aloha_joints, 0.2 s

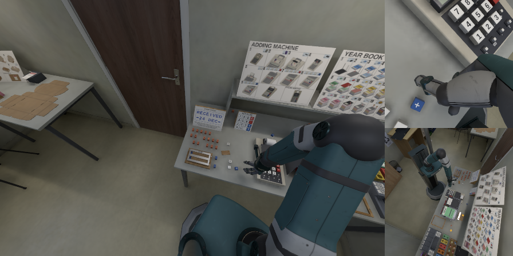R joints -14 38 130 11 79, 397 124 60, -26 54 -80, 35 -72 -60, 0, tips 64 45 113, 21 48 121, 5 37 105. Torso joints 707. Base. Camera -2 218 850, 46 36 -81, 62 -79 0
[-0.251, 0.667, 2.271, 0.196, 1.373, 0.00, 0.064, 0.045, 0.113, 0.021, 0.048, 0.121, 0.005, 0.037, 0.105, 0.707, 0.000, 0.000, 0.000]

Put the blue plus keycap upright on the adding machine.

[-0.270, 0.680, 2.266, 0.197, 1.370, 0.00, 0.064, 0.045, 0.113, 0.021, 0.049, 0.122, 0.005, 0.038, 0.105, 0.707, 0.000, 0.000, 0.000]
